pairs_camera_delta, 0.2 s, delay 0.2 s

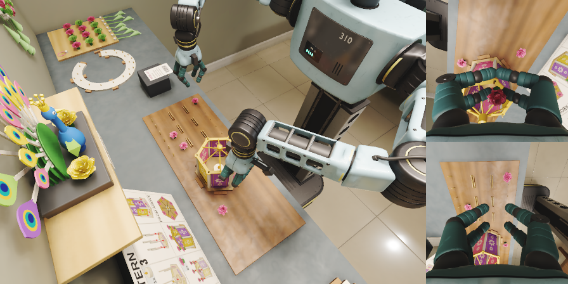R -81 -231 853, 0 56 83, 85 -44 29, 25, tips 19 -20 131, 19 21 131, -19 21 131, -19 -21 131. L 76 95 698, 0 56 83, -62 65 -44, 0, tips 19 5 109, 19 -8 109, -19 -14 109, -19 14 109. Base. Camera 789, 0 -56 -83

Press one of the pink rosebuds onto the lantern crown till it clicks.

R: position x=+0 y=+0 z=+0 grip=+1 thumb thumb_x=+0 thumb_y=+0 thumb_z=+0 index index_x=+0 index_y=+0 index_z=+0 middle middle_x=+0 middle_y=+1 middle_z=+0 ring ring_x=+0 ring_y=-1 ring_z=+0 | L: position x=-2 y=-5 z=+9 rotation rx=+0.5 ry=-0.3 rz=-0.4 thumb thumb_x=+0 thumb_y=-1 thumb_z=+0 index index_x=+0 index_y=+2 index_z=-1 middle middle_x=+0 middle_y=+1 middle_z=-1 ring ring_x=+0 ring_y=-1 ring_z=-1
